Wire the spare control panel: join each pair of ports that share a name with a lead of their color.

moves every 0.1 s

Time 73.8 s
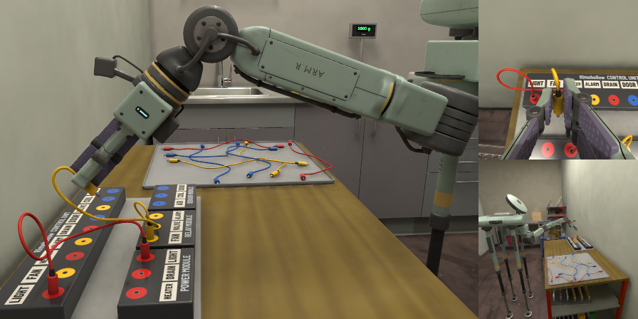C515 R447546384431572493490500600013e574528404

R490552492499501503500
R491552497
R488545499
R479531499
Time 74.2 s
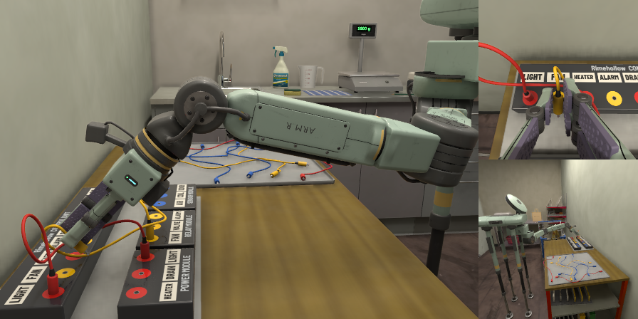C515 R442566382430571494491500600013e573540403

R473516498
R474506498
R480502499
R489500500
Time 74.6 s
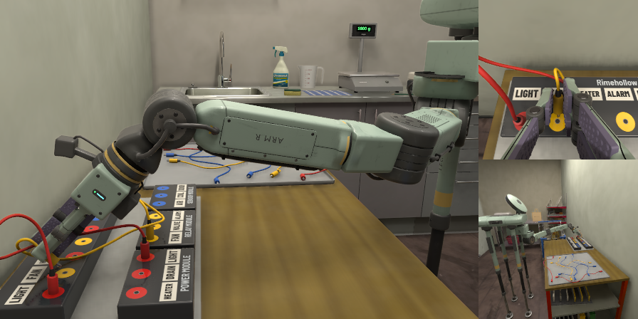C515 R432569382430571494491500600013e561541410

hold
R500499499
hold
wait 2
R501501500
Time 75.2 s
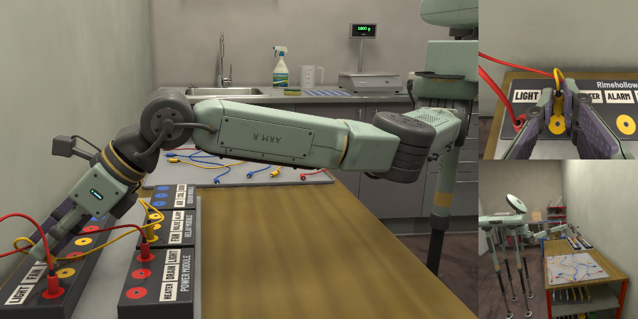C515 R432568382430571493491500600013e561540410

R503503500
R505504500
R505504499
R504503500
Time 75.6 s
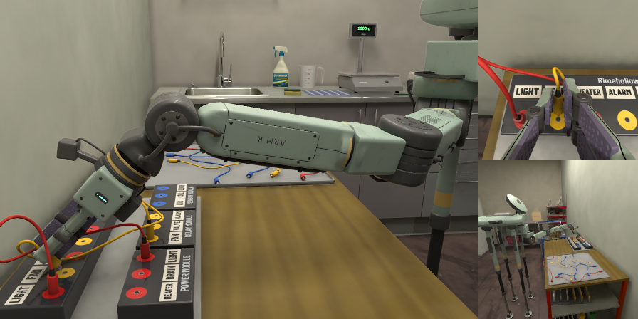C515 R434570381430571493491500600013e563541409

R502503500
R501503500
R500503500
R500503500
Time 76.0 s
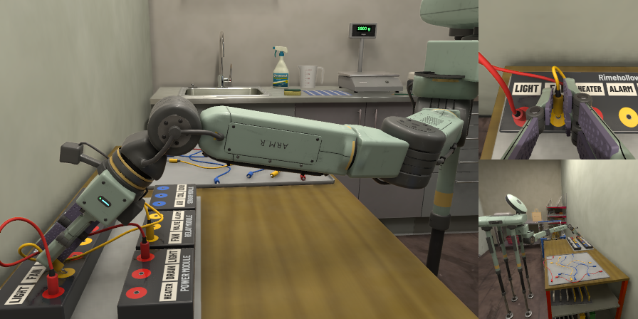C515 R434571382430571493491500600013e564542408

R500503500
R500500500
hold
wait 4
R500501500
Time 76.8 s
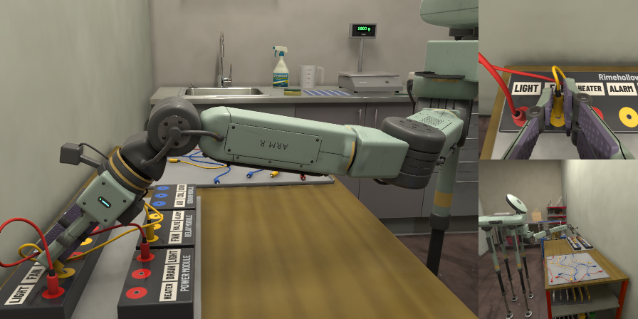C515 R434571382430571493491500600013e564542408

R501502500
R502502500
R503501500
R505500500
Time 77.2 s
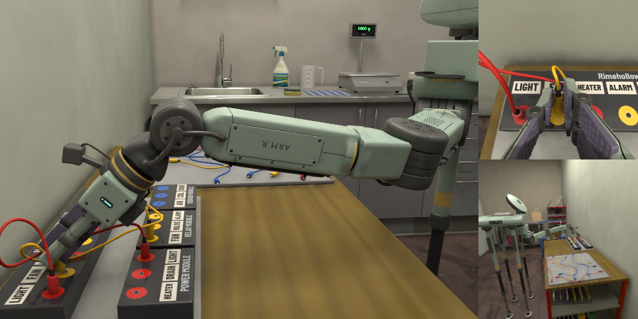C515 R435571382429570493491500600013e564542408

R508499500
R510499500
R510501500
R507503500
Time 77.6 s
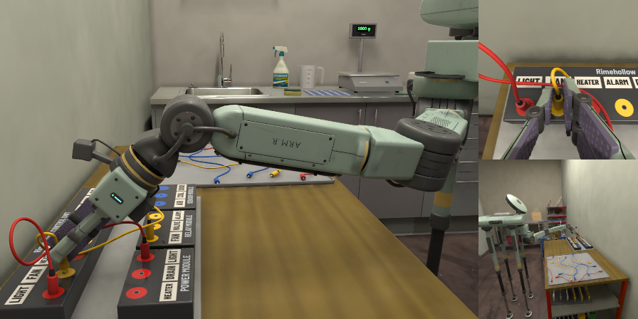C515 R438570382429570493491500600013e568542406

hold
hold
hold
R500504500500500499494
hold
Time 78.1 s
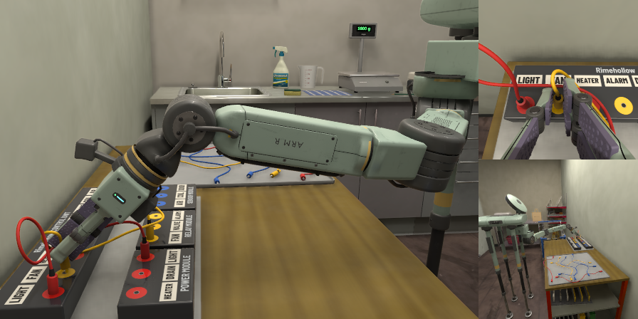C515 R438569382429570493491500600013e569542405

hold
hold
hold
hold
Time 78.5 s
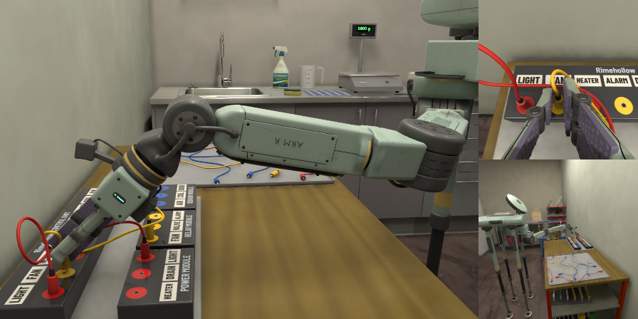C515 R438570382429570493491500600012e569542405

R500504499500500500500
R501503499500500504500
R501504499500500507500
R500509500
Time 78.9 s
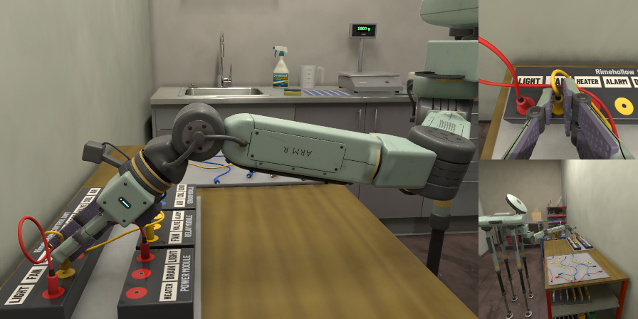C515 R439570382424565493491500600012e572545403

R499516500500500501500
R499525500
R500530499
R500530499
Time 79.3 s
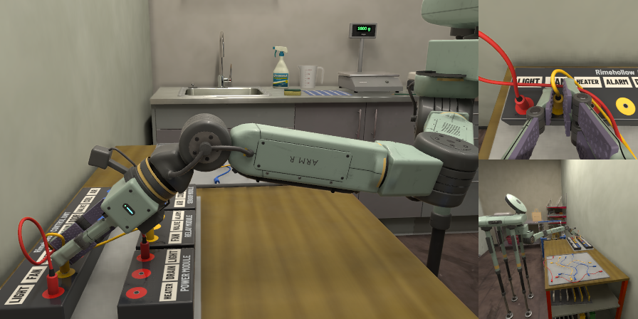C515 R439571382421561493491500600012e574548403

hold
hold
R499527499
R499529499
hold
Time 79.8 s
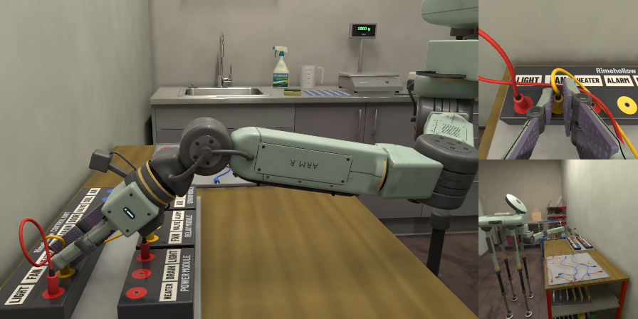C515 R439572382421561493491500600012e575549403

R499529499
hold
hold
R499515499
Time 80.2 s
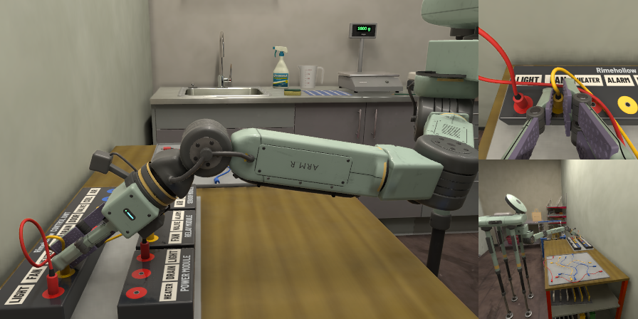C515 R439572382421561493491500600012e575549403

R499504499501499494510
R500501499
R500501499500500498500
hold
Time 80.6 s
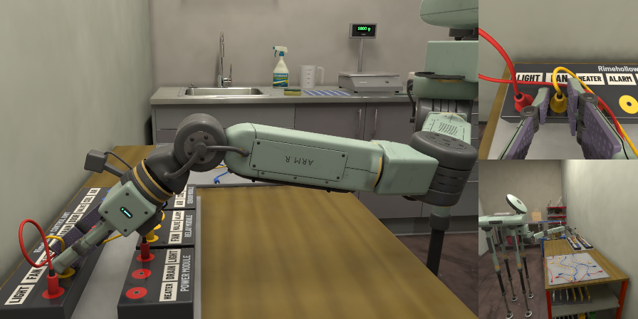C515 R439573382424564493491500600022e573547403

R500499501
R504495501
R511488501
R522475501
